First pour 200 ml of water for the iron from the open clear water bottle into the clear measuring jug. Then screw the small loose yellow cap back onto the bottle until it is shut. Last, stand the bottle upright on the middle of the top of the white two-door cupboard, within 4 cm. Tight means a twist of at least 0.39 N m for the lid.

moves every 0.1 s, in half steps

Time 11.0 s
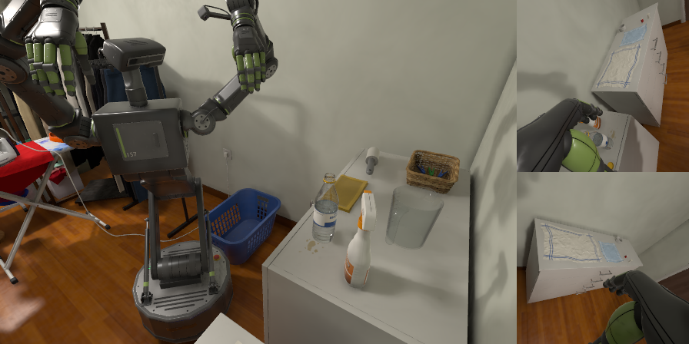C529 R405524388501600500516500401096t515488623i521606624m504606625r487607622l472604602e338515429 L486535433500600499484501599096t515512623i521394624m504394625r487393622l472396602e501533514

R497498501 L497498501
L501504498499498502500
L508512498496496502500
L521530497490492505500
L532550494484486511500
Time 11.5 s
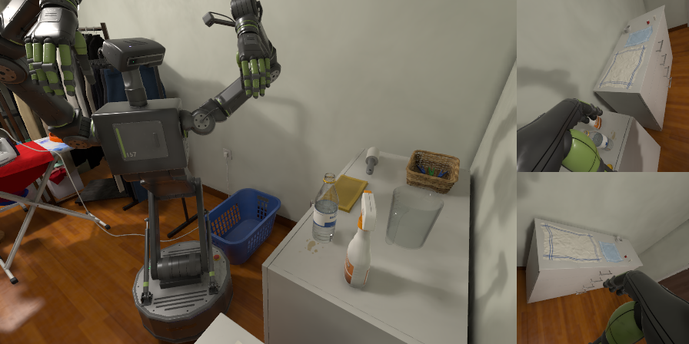C529 R405524388501600500516500401096t515488623i521606624m504606625r487607622l472604602e338515429 L490540432497600494480505598096t515512623i521394624m504394625r487393622l472396602e504537515

L542566493482482514500
L549576490478480517500
L541566491480484513500
L525546490486488508500
L514530492490490505500e532620393
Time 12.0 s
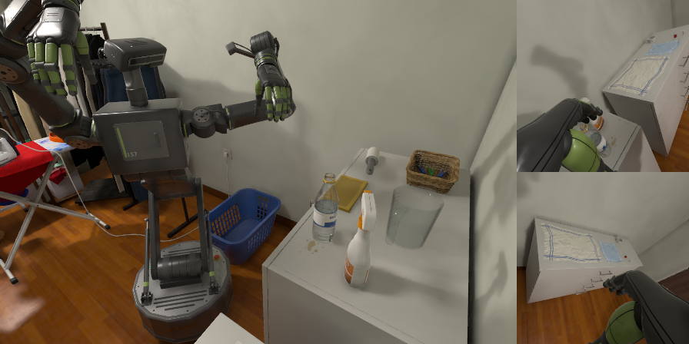C529 R406523388501600500516500401096t515488623i521606624m504606625r487607622l472604602e338515429 L500556430487596475464519591096t515512623i521394624m504394625r487393622l472396602e519570509

L511526493490492505500e517616371
R497500498 L518532495490490508500
L524540496485484512500e487596438
L529544499480480516500e480598468
L528542504478478517500e474594481
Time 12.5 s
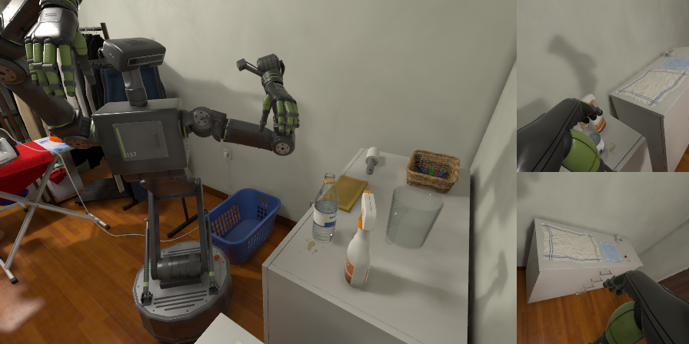C529 R406524388501600500516500401096t515488623i521606624m504606625r487607622l472604602e338515429 L506566427480588458449527582096t515512623i521394624m504394625r487393622l472396602e519599485

L525538502478478517500e471586489
R494498501 L522538499478478517500e467582500
L521538497478478517500e462580507
L521538497476478516500e458578514
L521538497476480516500e453576518
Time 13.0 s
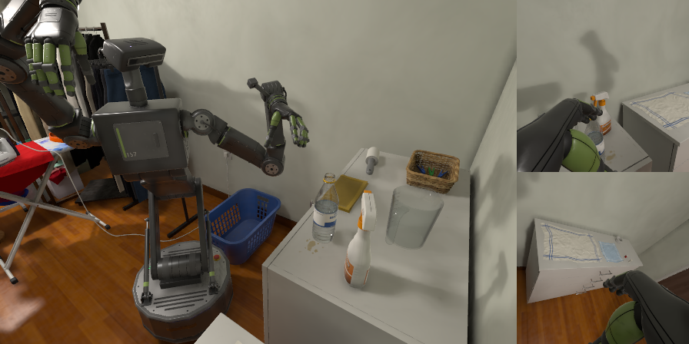C529 R405524388501600500516500401096t515488623i521606624m504606625r487607622l472604602e337515429 L513576426478573435429534562096t515512623i521394624m504394625r487393622l472396602e509622485

L522540499478480517500e448574522
L520540498478478517500e444570521
L519538496476478516500e436568507
L519538496475478517500
L519538496475478517500
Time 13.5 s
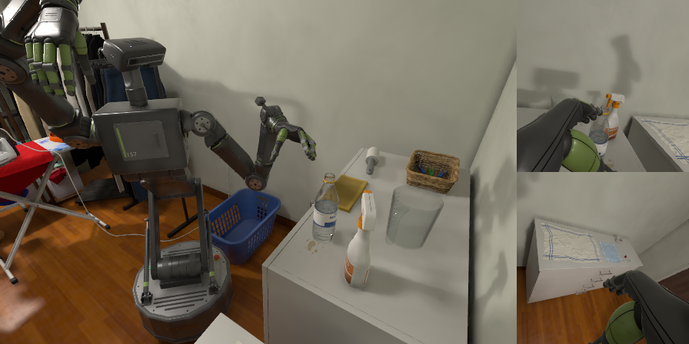C529 R405524388501600500516500401096t515488623i521606624m504606625r487607622l472604602e338515429 L520587425483552416413532537096t515512623i521394624m504394625r487393622l472396602e493642487

L520540494478478517500
L520538494478480517500
L519538496475480517500
L519538496475478517500
L518538495476478516500
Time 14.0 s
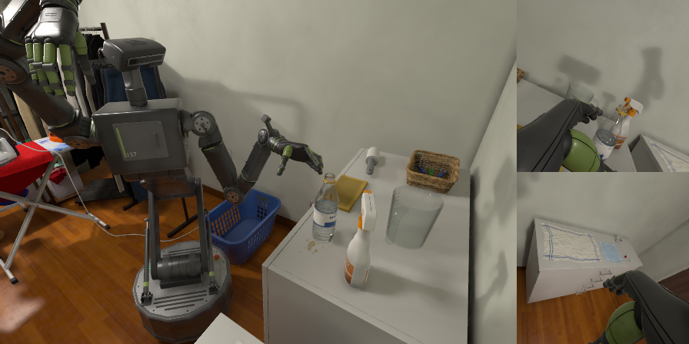C529 R405524388501600500516500401096t515488623i521606624m504606625r487607622l472604602e338515429 L526597423495530405404523512096t515512623i521394624m504394625r487393622l472396602e470654482

L519538493476478516500
L520538494477478518500
L519538493477478518500
L519538493476478516500e429504477
L519538488478480517500e442504492
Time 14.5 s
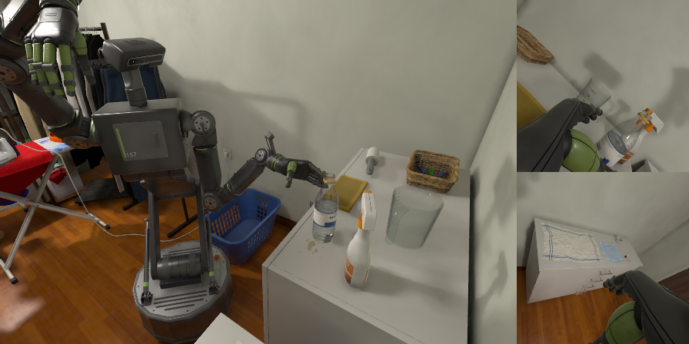C529 R405524388501600500516500401096t515488623i521606624m504606625r487607622l472604602e338515429 L533608421512508401401508489096t515512623i521394624m504394625r487393622l472396602e448658474

L515536484482484514500e457502497
L513532472486488510500e472500499
L510526466492492505500e487500501
L506518471e498500503
L503510481e502502504
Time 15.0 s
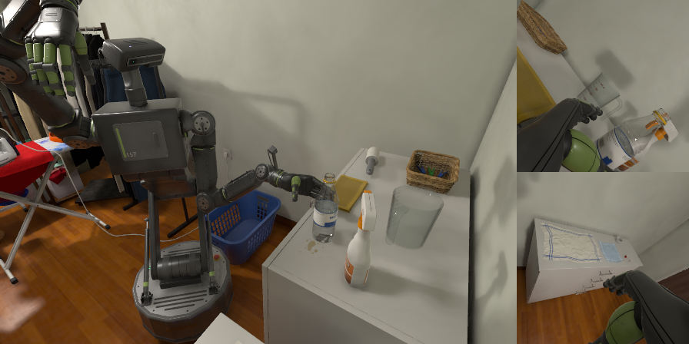C529 R405524388501600500516500401096t515488623i521606624m504606625r487607622l472604602e338515429 L537615413519501402402500481096t515512623i521394624m504394625r487393622l472396602e442658474

L498502492e502500504
hold
hold
hold
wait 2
L496494502
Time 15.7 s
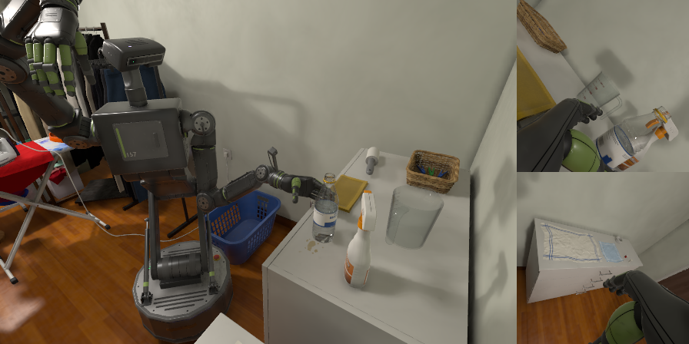C529 R405524388501600500516500401096t515488623i521606624m504606625r487607622l472604602e338515429 L537615413519501402402500481096t515512623i521394624m504394625r487393622l472396602e442658474

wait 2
L497496501
hold
L498496499t500496501i500505501m500505500r500505500l500503502
L504498490e508500498
L508500476t500496501i500507501m500505500r500505500l500503502e515500498
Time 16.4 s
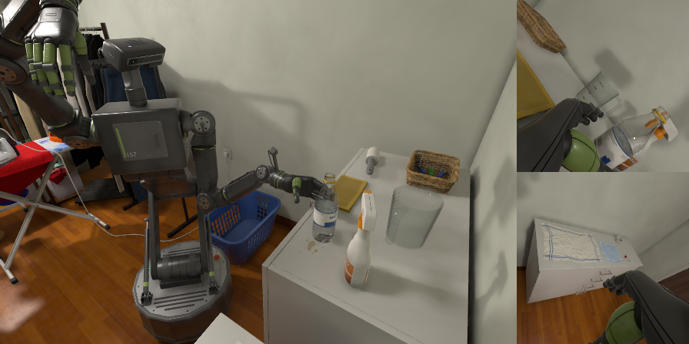C529 R405524388501600500516500401096t515488623i521606624m504606625r487607622l472604602e338515429 L537615411519501402402500481094t515508624i521400625m504398625r488398622l472398604e443658474

L512500458t500494500i500505500m500505500r500505500l500504502e525498494
L516500444t500494500i500505500m500505500r500505500e531496489
L514500436t500495500i500504500m500505500r500505500l500503501e524490470
L511498434t500495500i500505500m500505500r500505500e513486454
L507496443t500494500i500504500m500505500r500505500
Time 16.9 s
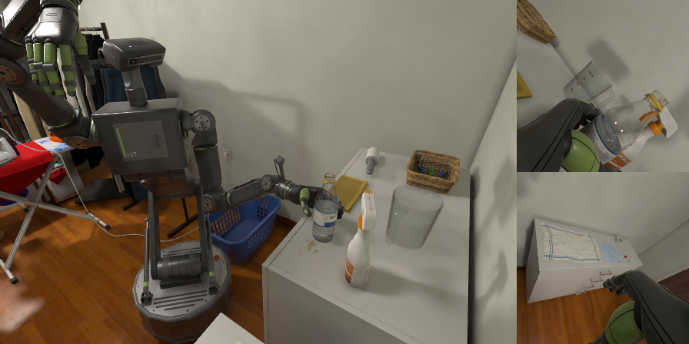C529 R406524388501600500516500401096t515488623i521606624m504606625r487607622l472604602e338515429 L542616395519500402402500481077t515500624i521408626m504406625r488406622l472403606e449656468

L504496460t500495500i500504500m500505500r500505500l501510503
L501496479t500495500i500504500m500505500r500505500l501515503
L500496493t500495500i500504500m500505500r500505500l500509503
Lt500495500i500504500m500505500r500505500l500501501
Lt500495500i500505500m500505500r500505500
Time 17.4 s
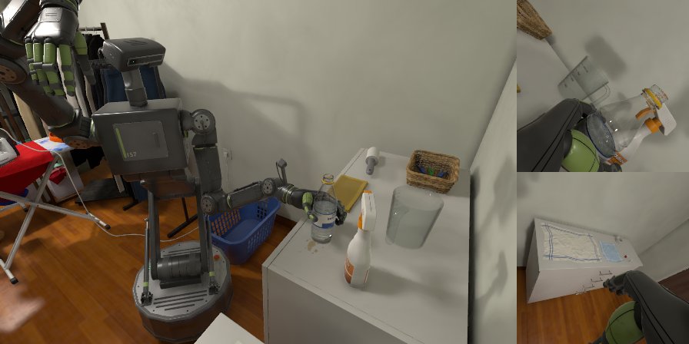C529 R405524388501600500516500401096t515488623i521606624m504606625r487607622l472604602e338515429 L542616391519501402402500481062t515492624i521414625m504414625r488414622l472413609e450654463

Lt500495500i500505500m500505500r500505500
Lt500495500i500505500m500505500r500505500
Lt500496500i500505500m500505500r500505500
Lt500496500i500505500m500505500r500505500
Lt500496500i500505500m500505500r500505500
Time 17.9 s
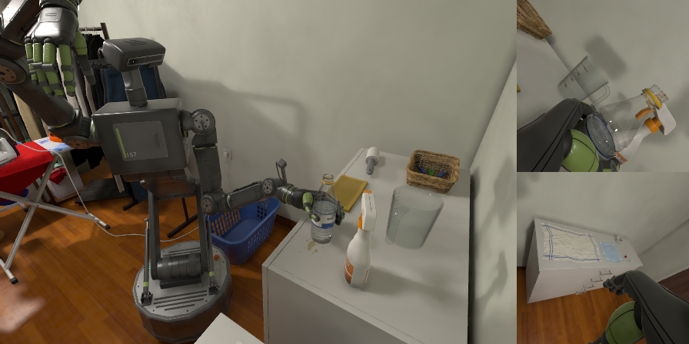C529 R405524388501600500516500401096t515488623i521606624m504606625r487607622l472604602e338515429 L542616391519501402402500481048t515485624i521423626m504422625r488422622l472413609e450654463

Lt500501500i500505500m500505500r500505500
L499498502i500505500m500505500r500505500
Li500501500m500505500r500505500
Lm500505500r500505500
Li500499500m500505500r500505500
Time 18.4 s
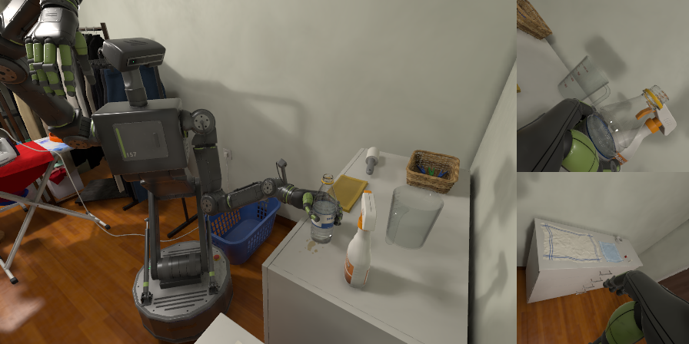C529 R406524388501600500516500401096t515488623i521606624m504606625r487607622l472604602e338515429 L543616391519501402402500481044t515487624i521426626m504430625r488429622l473413609e450654463

Lm500505500r500499500
Lm500505500r500499500
Lm500505500
Lt500490499i500505499m500502499r500501500
Lt501474495i500513497m500505497r500503499l500501500
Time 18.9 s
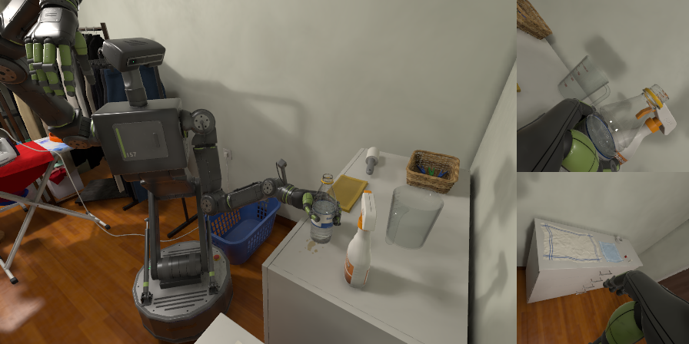C529 R405524388501600500516500401096t515488623i521606624m504606625r487607622l472604602e338515429 L542616391519501402402500481037t516484624i521428625m504435625r488429622l473413609e450654463

Lt503461489i500520495m500509496r500505499l500502500
Lt503463488i499521494m500512495r500506498l500502501
Lt502466489i499522494m500514495r500507498l500503501
Lt502469490
Ll500501500
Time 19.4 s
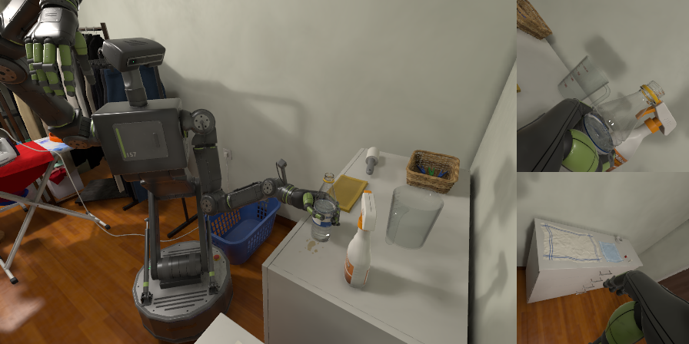C529 R405524388501600500516500401096t515488623i521606624m504606625r487607622l472604602e338515429 L542616391519501402402500481019t516472622i520434623m504440624r487434620l473416610e450654463

Lm501508496r501504500l500501500
hold
hold
Lt501473490r500505499
hold
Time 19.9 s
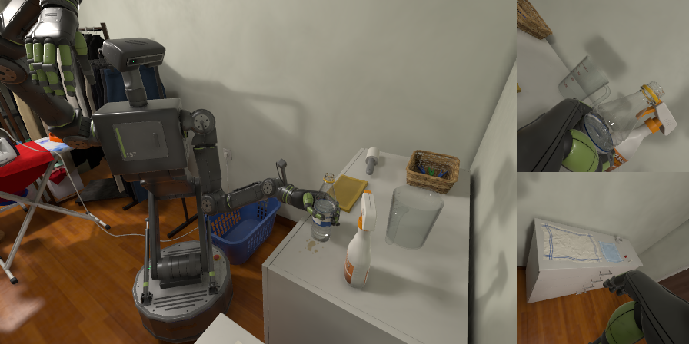C529 R405524388501600500516500401096t515488623i521606624m504606625r487607622l472604602e338515429 L542616391519501402402500481018t516471622i521434623m504440624r488435621l473416610e450654463

hold
L497490501
L499482502
L500468504
L502458508t501475491r500506498
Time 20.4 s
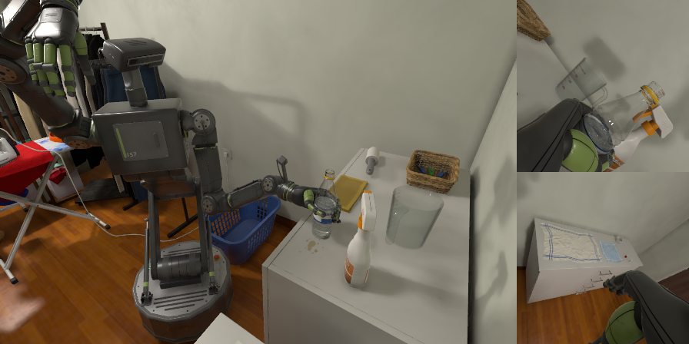C529 R406524387501600500516500401096t515488623i521606624m504606625r487607622l472604602e338515429 L543612391519501402402500481018t515470621i520435623m504440623r488435621l473416610e450653461

L514452516
L528456527503500499500
L546468543506500499500
L562482556506500499500
L569492563506502499500
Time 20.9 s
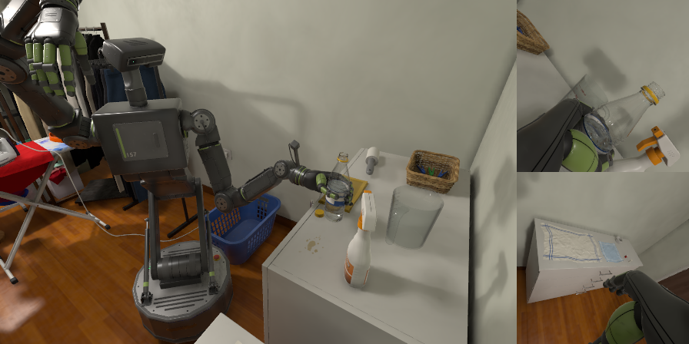C529 R406524388501600500516500401096t515488623i521606624m504606625r487607622l472604602e338515429 L555605401519503402402501481018t515470621i520435623m504440623r487436621l472416610e463652464

L573496567507502497500
L577496570507500497500
L576496567508500498500
L579496559511500497500t502475492i500516496m500507497e573474560
L584496551515500495500
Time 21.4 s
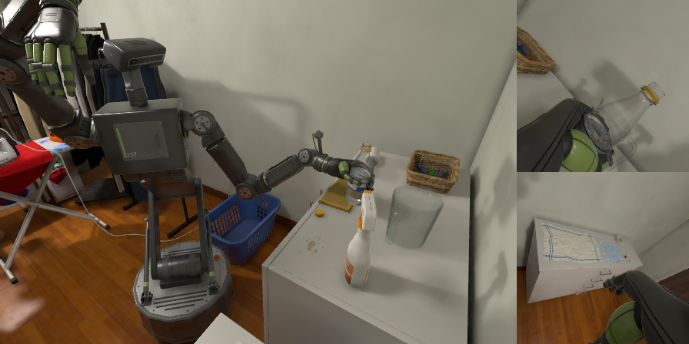C529 R405524388501600500516500401096t515488623i521606624m504606625r487607622l472604602e337515429 L576605418518510402402505483018t515471622i521435624m504440623r487436621l472416610e483647480

L590496538520502494500
L594494526527502491500
L593494514532504490500
L589494509537504490500
L577494509537502490500
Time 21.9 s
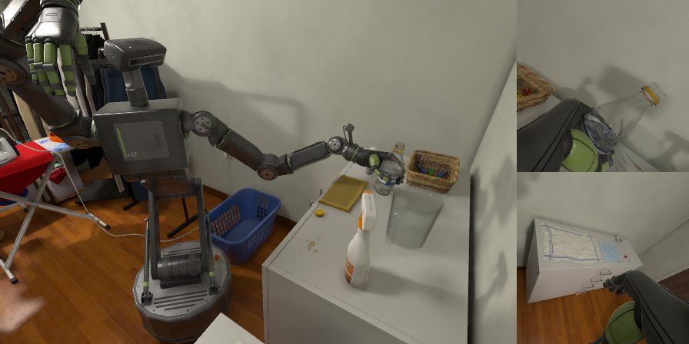C529 R406524388501600500516500401096t515488623i521606624m504606625r487607622l472604602e337515429 L602606423516535408402516490018t515471622i521435624m504440624r487436621l472416610e505630489

L560496507534500491500
L536496506536500492500
L517498503537500490500
L503498502537500490500t502475492r501506498l500499500
L497498501536500492500
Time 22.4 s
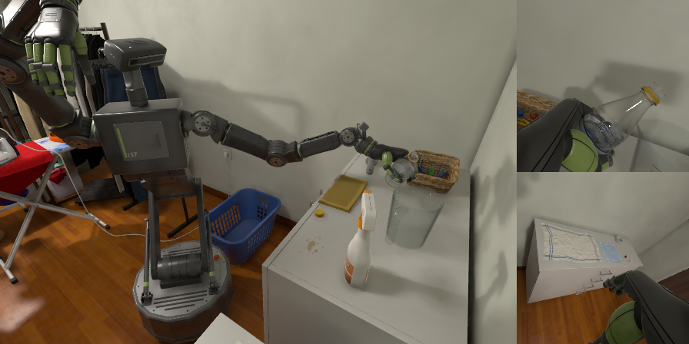C529 R405524388501600500516500401096t515488623i521606624m504606625r487607622l472604602e337515429 L610607424519562424404526498018t515471622i521435624m504441624r487436621l472415610e513615491

L496496500536498492500
L497498498536498492500
L497496498530500493500
L496496500525500494500
L496494500518500497500
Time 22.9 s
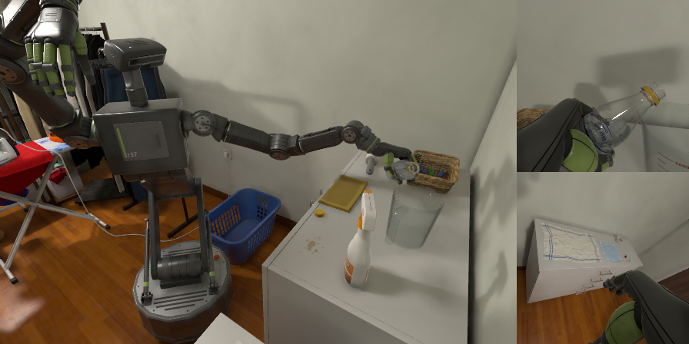C529 R406524388501600500516500401096t515488623i521606624m504606625r487607622l472604602e337515429 L610609424523579443405531505018t515471622i521435624m504441624r488436621l472415610e516609492

L496494500513500499500
hold
L496496502
Lt503475492i499515496m501506498l500499500
hold
